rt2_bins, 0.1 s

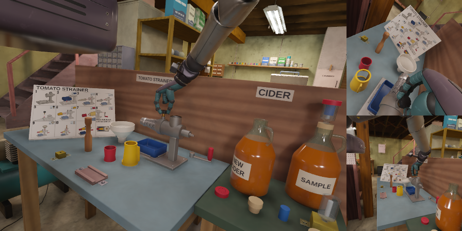R 559 104 964, -3 0 -100, -2 100 1, 10, tips -2 34 121, 24 53 123, 8 66 126, -10 43 56, -22 42 51. Camera -37 -335 1110, 82 53 -21, 56 -82 9

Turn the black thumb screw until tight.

0 128 128 128 128 128 128 220 126 125 128 128 128 128 128 131 128 128 128 128 128 128 128
